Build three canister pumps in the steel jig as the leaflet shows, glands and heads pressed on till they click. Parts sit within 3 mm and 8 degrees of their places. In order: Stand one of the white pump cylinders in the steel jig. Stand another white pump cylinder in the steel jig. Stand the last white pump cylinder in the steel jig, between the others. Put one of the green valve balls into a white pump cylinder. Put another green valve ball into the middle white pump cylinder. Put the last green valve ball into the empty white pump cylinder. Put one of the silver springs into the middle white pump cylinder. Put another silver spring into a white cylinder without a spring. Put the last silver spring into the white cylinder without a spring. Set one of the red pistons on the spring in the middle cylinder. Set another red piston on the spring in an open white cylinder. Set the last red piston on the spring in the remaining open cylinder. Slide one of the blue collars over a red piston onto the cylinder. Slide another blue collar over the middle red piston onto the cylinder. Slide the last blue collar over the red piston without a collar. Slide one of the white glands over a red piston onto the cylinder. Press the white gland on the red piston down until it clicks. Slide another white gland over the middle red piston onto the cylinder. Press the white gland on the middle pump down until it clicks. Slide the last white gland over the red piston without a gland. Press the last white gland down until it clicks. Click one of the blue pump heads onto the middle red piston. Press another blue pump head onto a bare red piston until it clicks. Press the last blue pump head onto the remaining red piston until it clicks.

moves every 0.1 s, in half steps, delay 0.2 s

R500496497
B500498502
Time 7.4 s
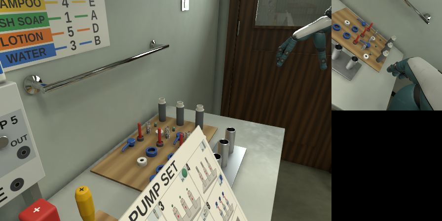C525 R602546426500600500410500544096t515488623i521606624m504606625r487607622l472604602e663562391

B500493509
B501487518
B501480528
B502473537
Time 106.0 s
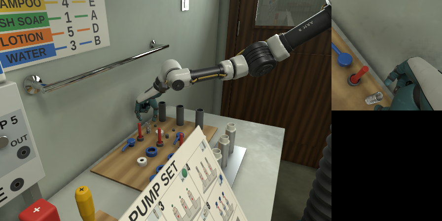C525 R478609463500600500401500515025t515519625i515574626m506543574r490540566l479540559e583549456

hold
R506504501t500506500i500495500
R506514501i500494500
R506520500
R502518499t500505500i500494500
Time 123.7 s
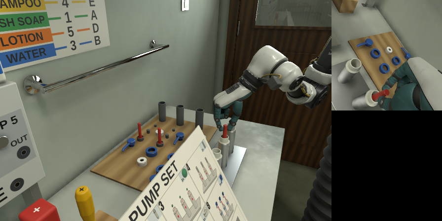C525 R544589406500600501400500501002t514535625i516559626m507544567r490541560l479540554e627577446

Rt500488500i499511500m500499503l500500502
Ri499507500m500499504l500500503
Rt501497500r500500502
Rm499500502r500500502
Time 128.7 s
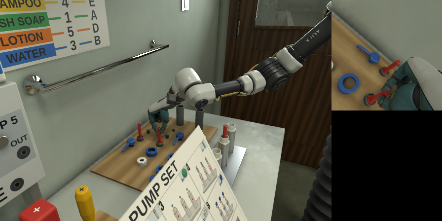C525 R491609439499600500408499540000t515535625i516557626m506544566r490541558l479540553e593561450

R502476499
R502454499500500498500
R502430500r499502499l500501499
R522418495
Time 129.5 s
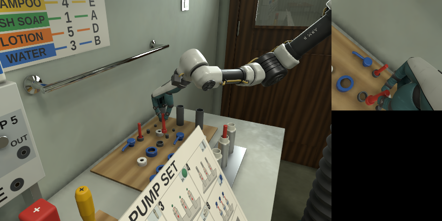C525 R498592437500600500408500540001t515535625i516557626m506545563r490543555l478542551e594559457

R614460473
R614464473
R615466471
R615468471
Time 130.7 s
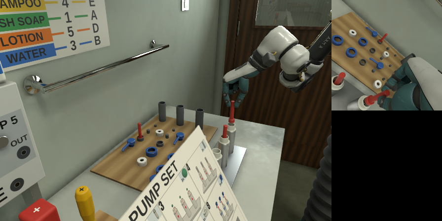C525 R554577425500600501408499539001t515535625i516557626m506545563r490543555l478542551e624569466

hold
R501498496
hold
hold
R501500496
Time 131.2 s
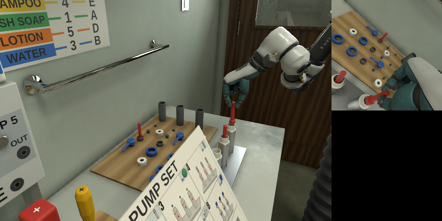C525 R554578425500600500408500539001t515535625i516557626m506545563r490543555l478542551e625570465

R500500494
R500500494
hold
hold
hold
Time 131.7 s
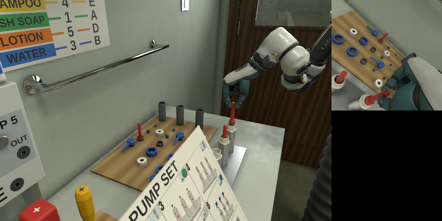C525 R554578424500600501408500539001t515535625i516557626m506545563r490543555l478542551e625571463

R500500500
R499500504498500500500
R499502504
R500502500
R501506496
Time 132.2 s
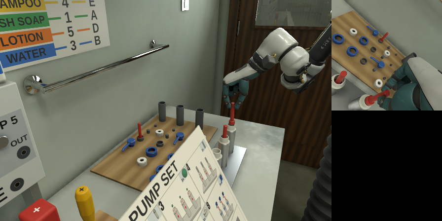C525 R553579425500600500408500539001t515535625i516557626m506545563r490543555l478542551e625569466

R501508494
R501510496
R501510496
R503510497
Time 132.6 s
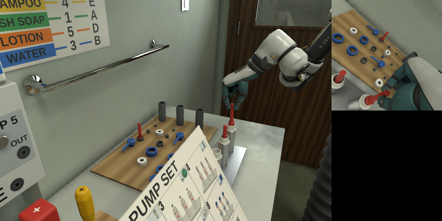C525 R553580425500600500408501539001t515535625i516557626m506545563r490543555l478542551e625569467

R503510497
R501510496
R501510496
R501510496
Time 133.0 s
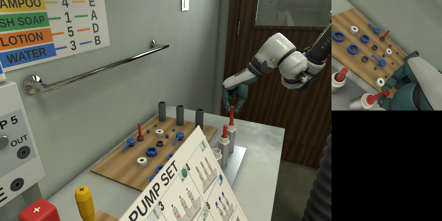C525 R553583425500600499408501539001t515535625i516557626m506545563r490543555l478542551e628570467

R503510497
R501510496
R501510496
R501510496
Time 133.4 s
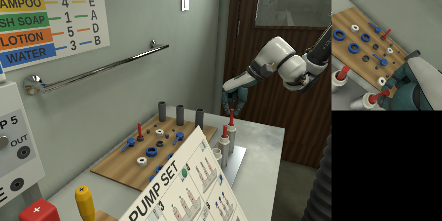C525 R553585425500600500408500539001t515535625i516557626m506545563r490543555l478542551e629570466

R503510497
R503510497
R501508496
R501504496
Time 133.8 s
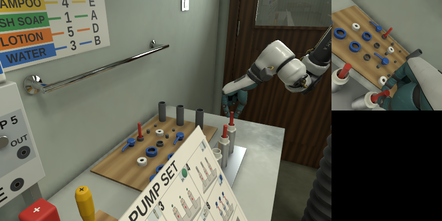C525 R554587425500600500408500539001t515535625i516557626m506545563r490543555l478542551e631571465

hold
R500498498
hold
Rt501508498i501492497
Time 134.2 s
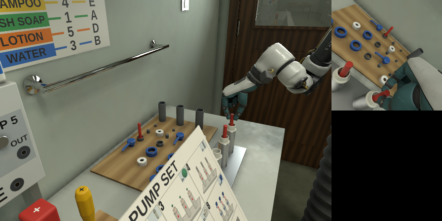C525 R554589425500600500408500539001t515535625i516557626m506545563r490543555l478542551e633572464

Rt500503499i500497499
Rt500499500i500501500
Rt500497500i500503500
Rt500495500i499505500
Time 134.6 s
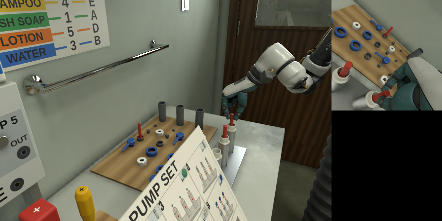C525 R554589425500600500408500539001t515535625i516558626m506545563r490543555l478542551e632571465

Rt500486499i499515499m500501503r500499502l500499501
Rt500489500i499512500m500500505r500498506l501498505
Rt500493500i500508500m500497506r500498505l501498504
Rt500499500i500501500m500498506r500498507l501498506
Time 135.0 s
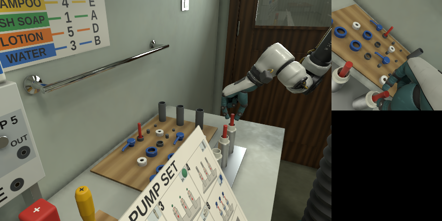C525 R554589425500600500408500539010t515529625i515564626m506545563r490543556l478542551e632571465

Rm500501504
R501496496m500500502r500499504l500500504
R501486496502498500500m500500502l500500502
R499472498502496500500m500500502r500500502
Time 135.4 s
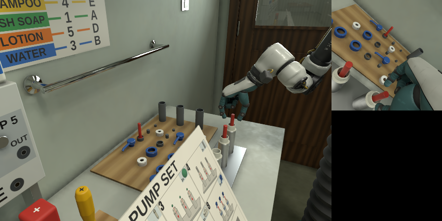C525 R554589425500600500408500539020t515522624i515571626m506543571r490540564l478539557e632571465

R492454500502492500500m500500502
R481446503500490500500m500500502
R456462509500490500500
R433486518500492500500
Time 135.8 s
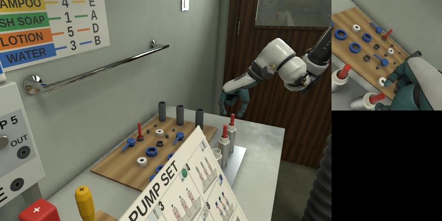C525 R553584425500600500407500536020t515522624i515571626m507544573r490540566l478539559e629570467

R418506522500492500500
R407512524500492500500
R399518524500490500500
R394520527498490501500
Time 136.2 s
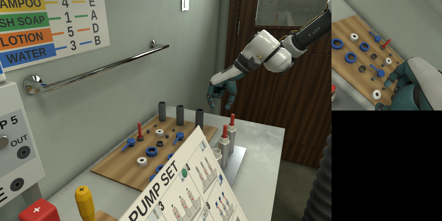C525 R541581429500600501405500530020t515522624i515571626m507543574r490540566l478539559e611550485

R394522527500490502500
R394522529500490502500
R396526527500490502500
R396526529500490502500
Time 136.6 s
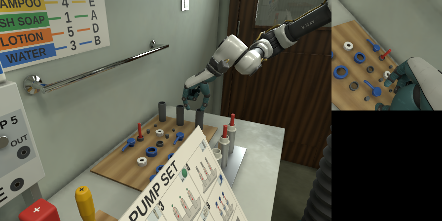C525 R521585435500600500403500524020t515522624i515571626m507543574r490540566l478539559e603543486

R396528527500488502500
R398530528501488502500
R400532528501490502500
R405532525501490502500
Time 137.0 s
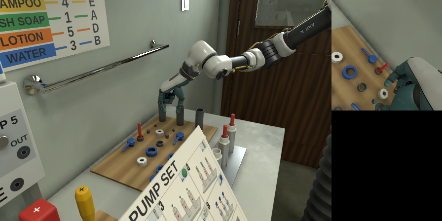C525 R500590441501600500402501517020t515523624i515571626m507543574r490540566l478539559e596550474

R412530523501490502500
R423532518501490502500
R439530513501492502500
R461524507501494502500
